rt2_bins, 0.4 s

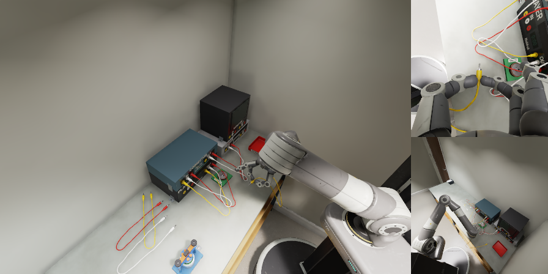R 300 -376 130, 53 8 -85, 45 -87 19, 4, tips 0 -16 158, 30 95 177, 0 12 161, -30 94 177. Base. Camera 671 211 1017, -15 -73 -67, -98 20 -1

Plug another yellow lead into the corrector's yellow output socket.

0 196 172 140 120 132 91 255 128 128 128 128 128 128 128 128 128 128 128 128 128 128 128
